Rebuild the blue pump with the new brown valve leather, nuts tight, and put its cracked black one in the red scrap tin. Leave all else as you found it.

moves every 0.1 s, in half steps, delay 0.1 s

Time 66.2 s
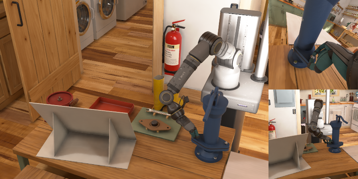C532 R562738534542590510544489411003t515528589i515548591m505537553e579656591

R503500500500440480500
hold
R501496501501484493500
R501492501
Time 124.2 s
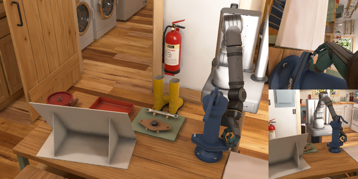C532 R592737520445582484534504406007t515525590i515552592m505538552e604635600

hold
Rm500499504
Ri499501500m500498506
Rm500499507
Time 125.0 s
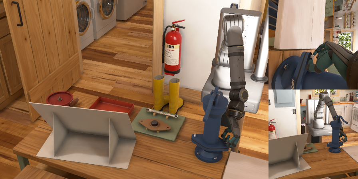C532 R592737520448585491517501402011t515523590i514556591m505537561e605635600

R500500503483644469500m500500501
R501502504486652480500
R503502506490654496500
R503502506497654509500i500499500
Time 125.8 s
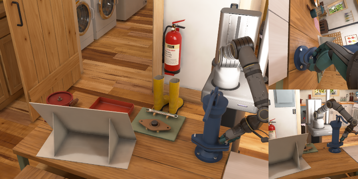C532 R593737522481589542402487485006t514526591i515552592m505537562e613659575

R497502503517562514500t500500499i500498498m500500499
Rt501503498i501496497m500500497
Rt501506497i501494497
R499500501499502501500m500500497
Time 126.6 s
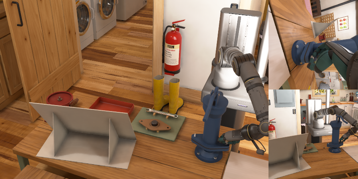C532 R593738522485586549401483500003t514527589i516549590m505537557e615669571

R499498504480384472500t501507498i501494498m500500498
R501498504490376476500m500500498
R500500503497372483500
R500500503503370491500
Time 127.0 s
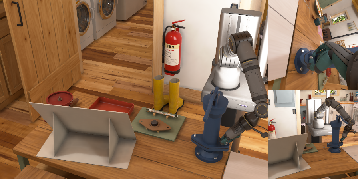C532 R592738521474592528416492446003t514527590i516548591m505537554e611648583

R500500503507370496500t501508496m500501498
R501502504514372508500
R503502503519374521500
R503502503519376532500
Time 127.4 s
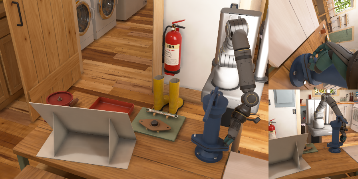C532 R592738521459591507477496403004t515527590i516548591m505538552e608637596

R501500501516382538500
R501500501510412530500
R500500503506446520500
R499500501
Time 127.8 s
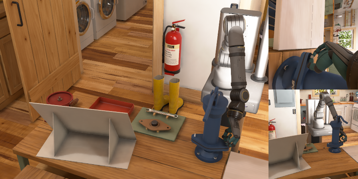C532 R592737520445583487528503404003t515528590i515549591m505538552e605635600

R499500501501490504500t501505498i501495498
Rt500501499i500498499
R497498500500496500500t500499500i500500499
R497498500499496501500t500498500i500501500
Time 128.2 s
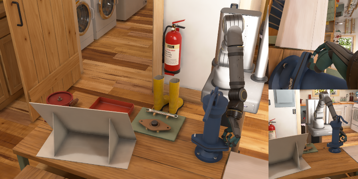C532 R592737520445582485532505405004t515528590i515550591m505538552e605635600

R497498500499504499500t500497500i500501500
R497498500496540484500t500497500i500502500
R497498500493582470500t500496500i500503499e525506483
R497498500487618462500i500503499
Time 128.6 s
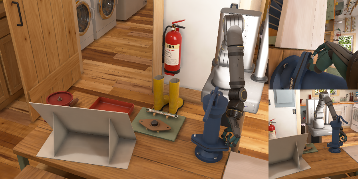C532 R592737521446583488525503403008t515525590i515553591m505538552e605635600

R497500503483638463500i500503500m500499502
R499500504481648473500m500499506
R500502506486654486500m500499507
R501502504493654502500i499500501m500499506
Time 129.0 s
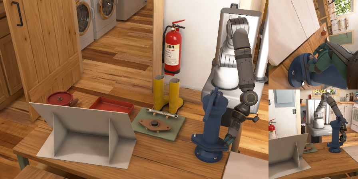C532 R592737521466593515448494415011t515523590i515556591m505537557e610639593

R504502504502654513500t500502501i500498501m500500505
R506502503512646522500t500504501i500496501
R506502503520638528500i501495500
R503502503522612527500t500501500i501495500
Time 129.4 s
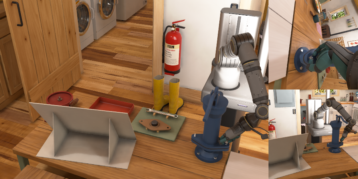C532 R592737522478591536406490468008t515524591i515553592m505536562e612650582

R500502503520582520500t500500499i500499499
R499500501511548511500t500502498i500498498m500500499
R497500503t500505497i500495496m500500497
R499500501503508503500t501506498i501494497
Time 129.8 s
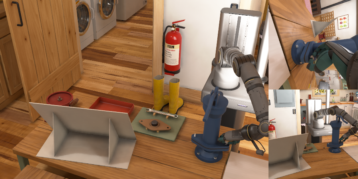C532 R593737522489585552402482510005t515526589i515550591m505537561e615672570

R499500501500498500500m500500497
R497498500494476497500t500502500i500497500m500500497
R499498501486444489500t500501500i500498500
R499498504480414480500m500500497
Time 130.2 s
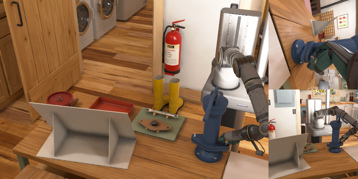C532 R593738522487585551402482505004t515527590i515550591m505537558e615671570

R499498504478392473500
R500500506484380473500t500503499
R499500504493374479500t500504498i501497498m500501498
R501500504500370486500t500505498i501496498
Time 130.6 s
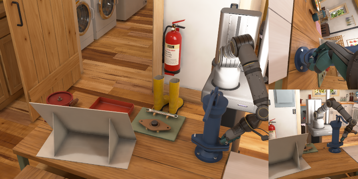C532 R592738521475592531411492455005t515526590i515549591m505537555e612651581

R500500503504370493500t500506498m500501498
R501500504510370501500i501495498
R501500504516372513500t500506498
R500500503519374524500t500508497i501493497
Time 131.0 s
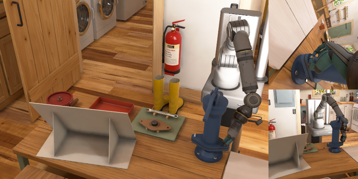C532 R592738521463592512459495409004t515527590i516549591m505538553e609639593

R501500501516376535500
R499500501513392535500
R499500501507426527500
R497500500504458516500
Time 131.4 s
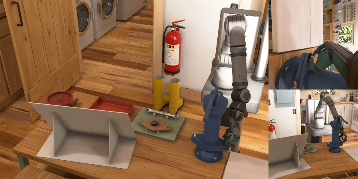C532 R592737520446583488525503403003t515528590i515549591m505538553e606635599

hold
R496498499t500504498i501496498
R496498499499496501500t500501500i500499500
Rt500499500i500501500
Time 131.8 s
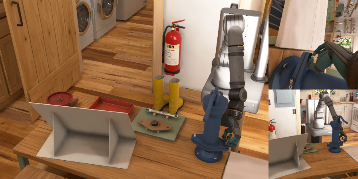C532 R592737520445582485532504405003t516528590i516549592m505538553e606635600

R494498500500496503500t500498500i500502500
R494498500t500497500i500502500
Rt500497500i500503500
Rt499496500i499504500
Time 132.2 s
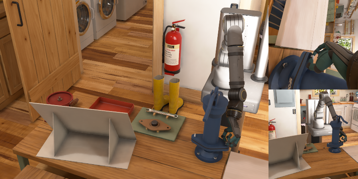C532 R592737520444581484534504406008t516525590i515552592m505538553e605635600

Rt499498500
Ri499503500m500499502
Ri500501500m500499505
hold
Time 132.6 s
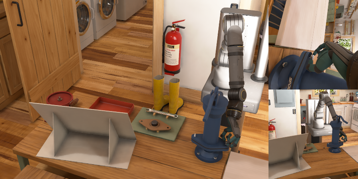C532 R592737520444581484534505406011t515523590i514556592m505537554e605635600

R500498500497518492500m500500505
R499498501495558476500m500500505
R499498501490600465500
R500500503484628459500e531516469
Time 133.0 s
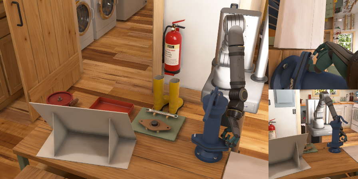C532 R592737520449586493513500401011t515523590i515556592m505537561e608635599

R500500503483644466500
R499502504483650478500
R501502504489654492500
R503502506496654507500
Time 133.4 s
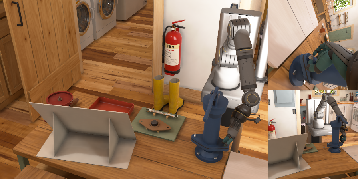C532 R592737521465593514449494414011t515523590i515556592m505537562e610638594

R506502506506650517500t500503501i500495500
R507502504514642525500t500500501
R506502503522630527500i501495500
R503502503523600522500t500500499i500499500
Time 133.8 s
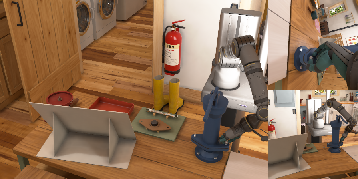C532 R592737522481589541402487482008t515524591i515552592m505537562e615658576

R500502503519568515500t500503498i500497498
R497502503511536508500t500502500i500498500
R497500503504516504500t500504500i500499500
R497500503500504503500t500500501
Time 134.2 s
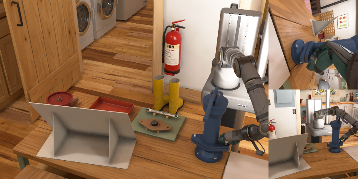C532 R593737522489585552402481509006t515525590i515550591m505537562e616671570

R499500501497492500500t500503498i500497498
R499500501490462493500t500506497i501493496m500500497
R499500501484432485500t501505498i501495497
R499498504480404478500t501504499i501496499
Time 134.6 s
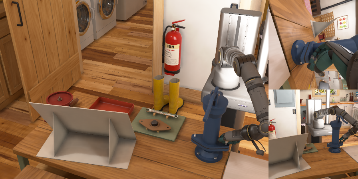C532 R593738522486586549402482502004t514527589i515549591m506537560e616670571

R499498504480388472500i501496499m500500497
R499498504487378473500t501506498i501495498
R500498506496372482500t501507497i501495497m500500497
R500498503501370490500t500508497i501494497m500500497
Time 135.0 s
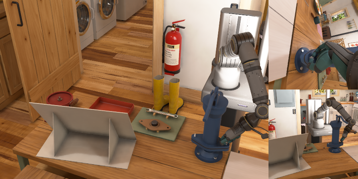C532 R592738521474592529414492449003t516527590i516548591m506537557e613649582

R500500503504368496500t500509496i501493496
R501500504511370506500m500500498
R501500504517372517500m500501498
R503500503520376531500
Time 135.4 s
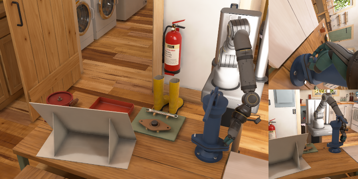C532 R592738521461592509466495406003t516527590i515548591m506537554e610638594

R501500501517380539500
R500500503512406534500
R499498501507440521500
hold
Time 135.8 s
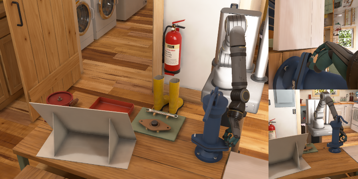C532 R592737520446583489524502403003t517528590i515549591m506538553e607635599

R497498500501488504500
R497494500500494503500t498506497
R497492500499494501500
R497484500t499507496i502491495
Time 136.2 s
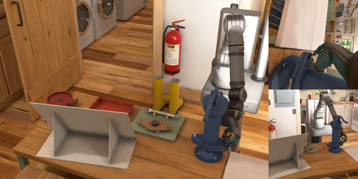C532 R592737520445582485533505406003t516529590i515549591m506538553e606634600

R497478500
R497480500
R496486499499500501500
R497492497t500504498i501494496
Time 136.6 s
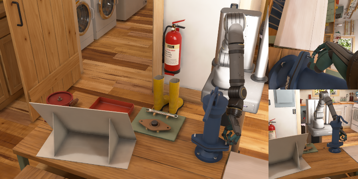C532 R592734521445582483534504406002t515529589i516549591m506538553e607633602

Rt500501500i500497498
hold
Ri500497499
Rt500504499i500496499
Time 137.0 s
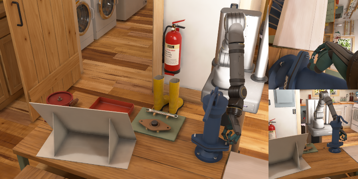C532 R592734520444581483534504406004t514527590i516549591m506538553e607633602

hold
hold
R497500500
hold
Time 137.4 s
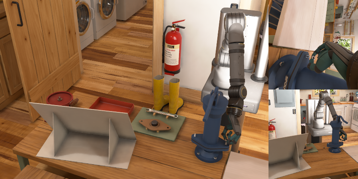C532 R592734520444581483534504406004t514527590i515549591m506538553e607633602

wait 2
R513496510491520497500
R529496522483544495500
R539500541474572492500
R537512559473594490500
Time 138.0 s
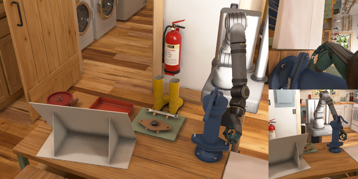C532 R594734522444582486523499403004t514527590i515549591m506538553e608633602

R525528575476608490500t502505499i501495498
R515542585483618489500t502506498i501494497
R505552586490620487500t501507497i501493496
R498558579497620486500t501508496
